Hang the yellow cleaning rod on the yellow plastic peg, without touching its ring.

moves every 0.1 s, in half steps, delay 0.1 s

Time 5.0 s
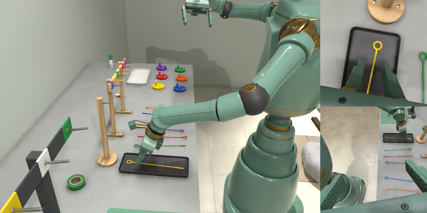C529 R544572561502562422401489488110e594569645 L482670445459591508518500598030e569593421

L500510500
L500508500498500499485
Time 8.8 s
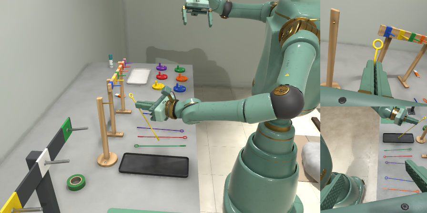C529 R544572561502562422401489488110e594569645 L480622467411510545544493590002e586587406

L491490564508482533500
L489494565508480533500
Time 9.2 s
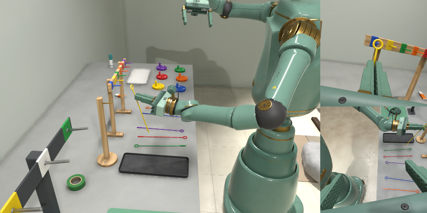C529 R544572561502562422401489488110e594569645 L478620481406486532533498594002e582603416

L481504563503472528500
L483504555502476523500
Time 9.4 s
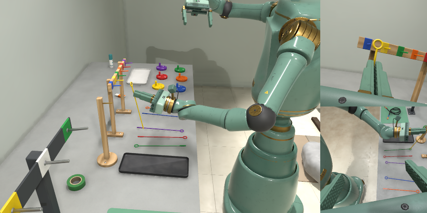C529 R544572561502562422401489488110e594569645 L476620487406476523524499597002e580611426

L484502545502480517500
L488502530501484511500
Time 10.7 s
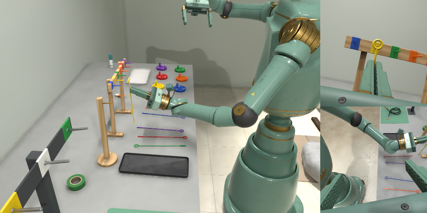C529 R545572561502562422401489488110e595569645 L471621497407464508509500600002e575622447

L477500502
L477500502
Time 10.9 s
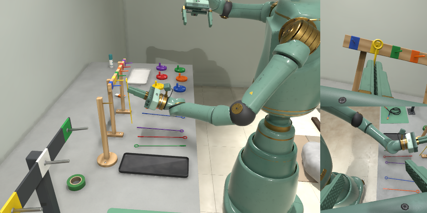C529 R544572561502562422401489488110e594569645 L468621498407464508509499600002e573621449

L477502502
L477500502
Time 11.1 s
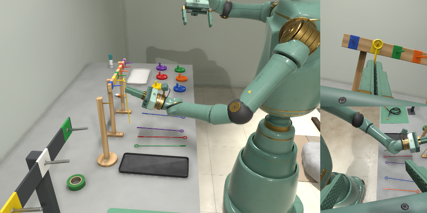C529 R544572561502562422401489488110e594569645 L466622498407464508509500600002e571620451

L481500501
L487500501
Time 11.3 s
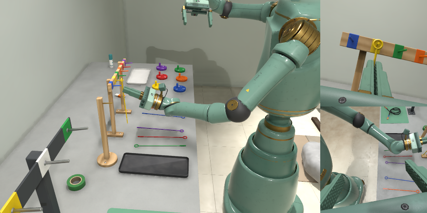C529 R544572561502562422401489488110e594569645 L463622498407464508509500600002e570620453

L494500500
hold
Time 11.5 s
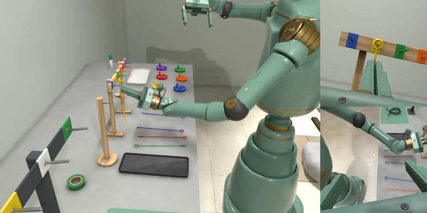C529 R544572561502562422401489488110e594569645 L462622498407464508509500600002e569619454

hold
hold
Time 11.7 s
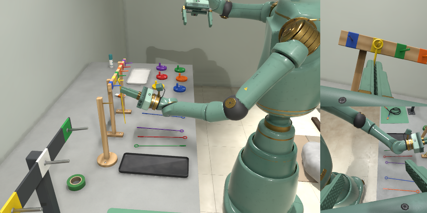C529 R544572561502562422401489488110e594569645 L461622498407464508509500600002e568619454

hold
L502504501
L502506501499500502525
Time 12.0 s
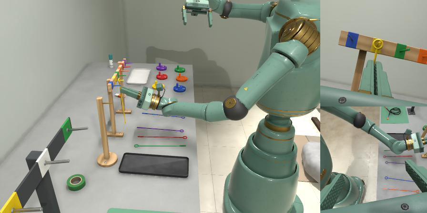C529 R544572561502562422401489488110e594569645 L461622498407464508509500600002e568619454

L502506501
hold
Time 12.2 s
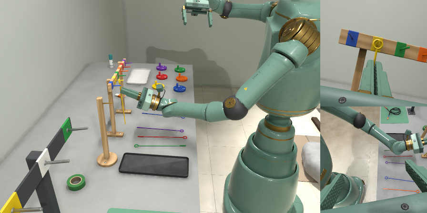C529 R544572561502562422401489488110e594569645 L461623498407463508509500600017e568619454

hold
L504498499500500500506
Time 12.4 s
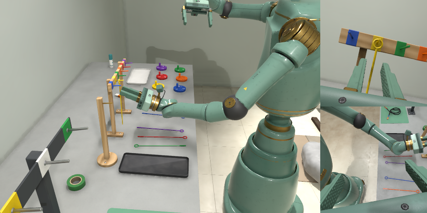C529 R544572561502562422401489488110e594569645 L461623498407463508509500600027e568619455

L513498497
L524498496500500500540
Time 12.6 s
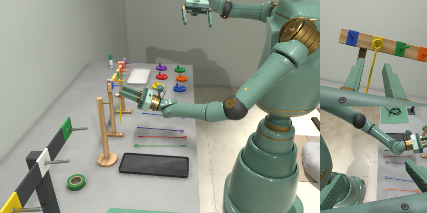C529 R544572561502562422401489488110e594569645 L462623498407463508509500600033e568619455

L545500496500500500540
L561498496500500500540
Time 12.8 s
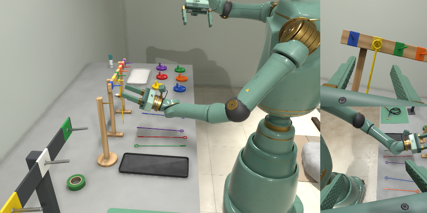C529 R544572561502562422401489488110e594569645 L465623498407464508509500600073e570620453

L570500494500500500537
L566498495
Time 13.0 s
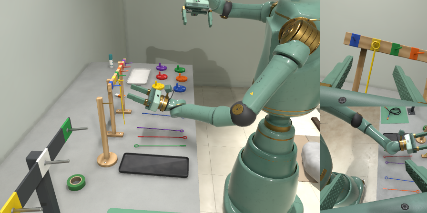C529 R544572561503562422401489488110e594569645 L472623497407464508509500600073e574622449

L553498496e527506470
L536498497
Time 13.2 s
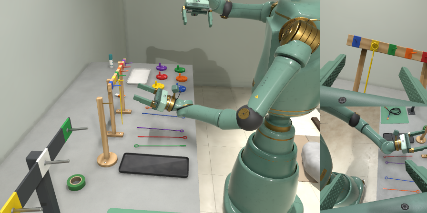C529 R545572561502562422401489488110e595569645 L478623497407464508509500600110e579624445

L519500499
hold
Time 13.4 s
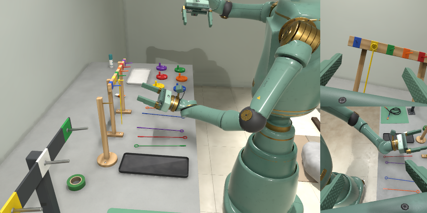C529 R544572561502562422401489488110e594569645 L481623497407464508509500600110e581624442

hold
hold
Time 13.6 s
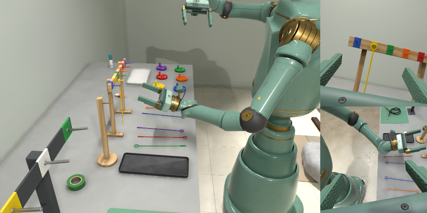C529 R544572561502562422401489488110e594569645 L482623497407464508509500600110e581624442

hold
hold
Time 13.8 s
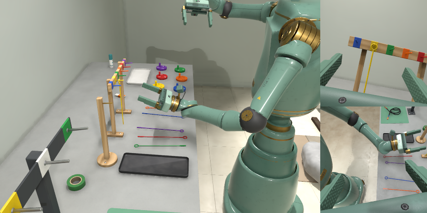C529 R544572561502562422401489488110e594569645 L482623497407464508509500600110e581624442

hold
hold
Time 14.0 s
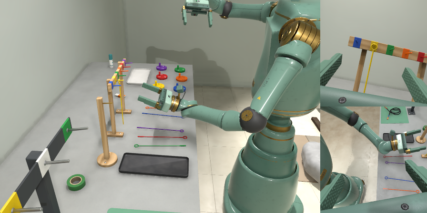C529 R544572561502562422401489488110e594569645 L482623497407464508509500600110e581624442

hold
hold
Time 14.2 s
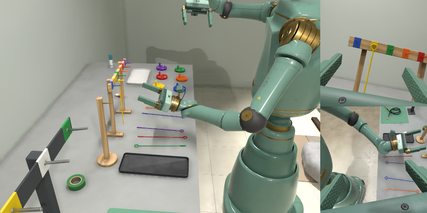C529 R544572561502562422401489488110e594569645 L482623497407464508509500600110e581624442

done
